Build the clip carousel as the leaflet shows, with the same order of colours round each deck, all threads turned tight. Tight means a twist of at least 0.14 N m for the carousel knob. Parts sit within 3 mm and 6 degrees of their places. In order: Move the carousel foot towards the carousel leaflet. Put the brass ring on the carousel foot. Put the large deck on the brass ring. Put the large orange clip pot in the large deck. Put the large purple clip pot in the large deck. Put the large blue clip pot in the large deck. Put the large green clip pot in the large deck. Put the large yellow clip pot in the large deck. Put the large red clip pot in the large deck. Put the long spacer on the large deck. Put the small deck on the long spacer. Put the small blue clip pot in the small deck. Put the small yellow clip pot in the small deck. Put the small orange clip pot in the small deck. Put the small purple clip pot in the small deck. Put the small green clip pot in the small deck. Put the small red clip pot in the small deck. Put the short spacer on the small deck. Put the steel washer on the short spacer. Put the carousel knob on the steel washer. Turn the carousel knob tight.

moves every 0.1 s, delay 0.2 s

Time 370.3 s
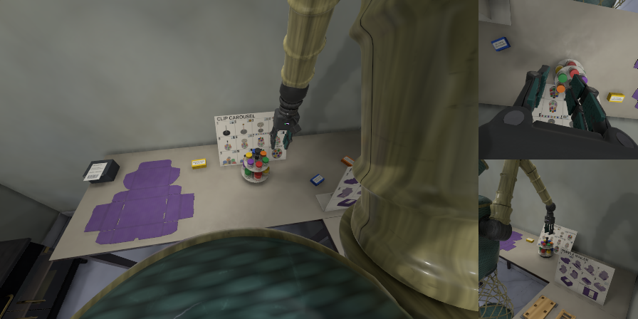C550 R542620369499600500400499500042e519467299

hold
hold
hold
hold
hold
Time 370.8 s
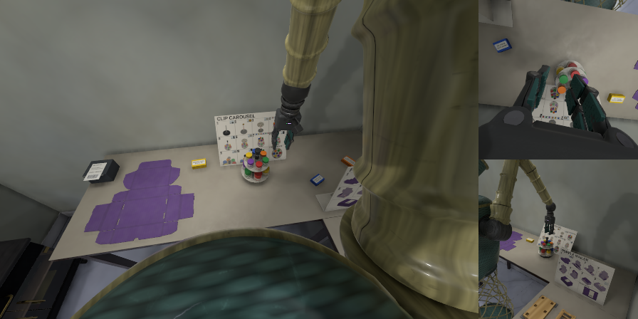C550 R542620369500600500400500500042e519467299

hold
hold
hold
hold
hold
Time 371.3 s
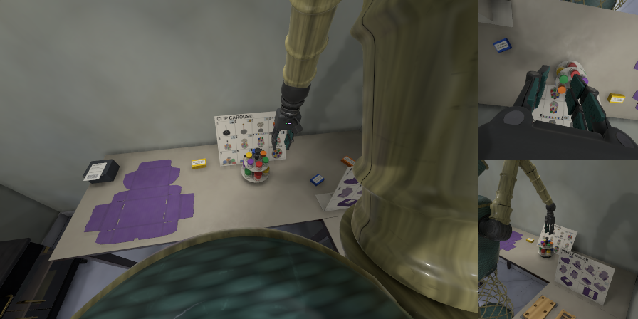C550 R542620369500600500400500500042e519467299

hold
hold
hold
hold
hold
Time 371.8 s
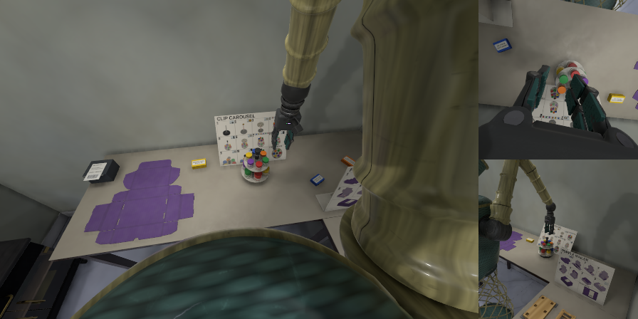C550 R542620369500600500400500500042e519467299

done
